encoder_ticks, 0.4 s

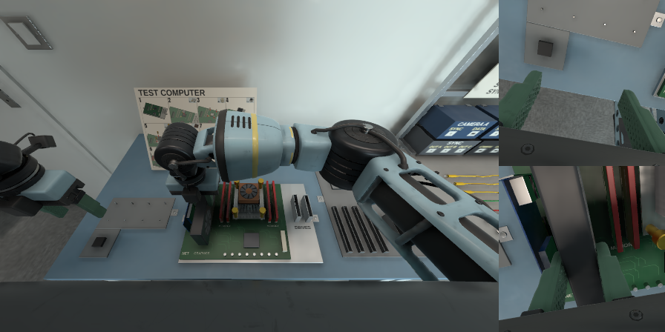R joints 108 -7 -90 84 -97 90 -89, 405 129 101, 0 0 -100, 0 -100 0, 29. L joints 126 86 -95 134 -85 94 -133, 339 375 178, 0 -1 -100, -1 -100 1, 78. Torso joints 425. Base. Head 0 50. Camera 181 0 524, 64 0 -77, 0 -100 0
3276,1963,1020,3002,946,3069,1039,29,3485,3027,966,3567,1083,3116,538,78,425,0,0,2048,2048,2618

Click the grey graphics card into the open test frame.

3275,1963,1020,3002,946,3069,1039,44,3484,3027,966,3567,1083,3116,538,78,425,0,0,2048,2049,2618
